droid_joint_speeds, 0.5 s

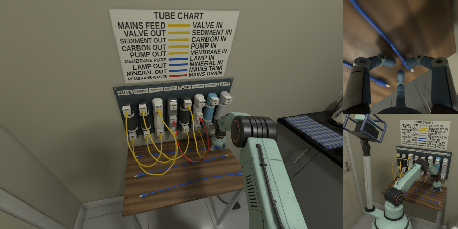R joints 16 55 71 -5 36 52, 616 -205 813, 15 -14 -98, 43 -88 19, 26, tips 0 -21 132, 18 11 132, -18 10 132. Torso joints 281. Base. Head -8 36. Camera 59 198 1547, 80 -11 -59, -14 -99 0

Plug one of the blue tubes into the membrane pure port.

[0.00, 0.05, -0.06, 0.00, 0.00, 0.00, 0.83, 0.000, 0.005, 0.001, -0.004, -0.002, -0.001, 0.003, -0.002, -0.001, 0.000, 0.000, 0.000, 0.000, 0.00, 0.00]
